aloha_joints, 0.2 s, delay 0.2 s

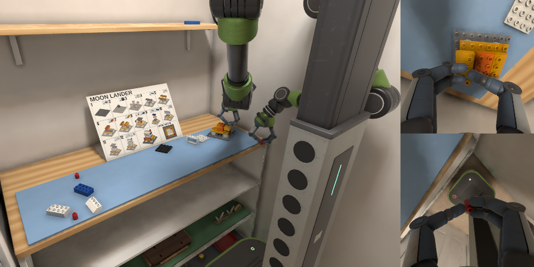R joints 1 -45 128 35 -59 119, 223 -171 73, 0 0 -100, -67 -74 0, 5, tips 0 -11 129, 12 11 130, -12 11 130. L joints -55 27 60 -42 -81 -95, 464 -191 73, 3 2 -100, 90 43 3, 0, tips 0 8 130, 12 -8 131, -12 -8 131. Torso joints 725. Base. Camera -396 727 626, 69 -58 -44, -63 -77 3
[-0.957, 0.474, 1.042, -0.728, -1.419, -1.665, 0.00, 0.000, 0.008, 0.130, 0.012, -0.008, 0.131, -0.012, -0.008, 0.131, 0.025, -0.791, 2.238, 0.607, -1.036, 2.073, 0.04, 0.000, -0.011, 0.129, 0.012, 0.011, 0.130, -0.012, 0.011, 0.130, 0.725, 0.000, 0.000, 0.000]

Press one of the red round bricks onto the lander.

[-0.954, 0.477, 1.032, -0.730, -1.410, -1.663, 0.00, 0.000, 0.002, 0.126, 0.012, -0.005, 0.128, -0.012, -0.003, 0.128, 0.025, -0.790, 2.238, 0.607, -1.036, 2.073, 0.00, 0.000, -0.006, 0.126, 0.012, 0.006, 0.127, -0.012, 0.007, 0.129, 0.725, 0.000, 0.000, 0.000]
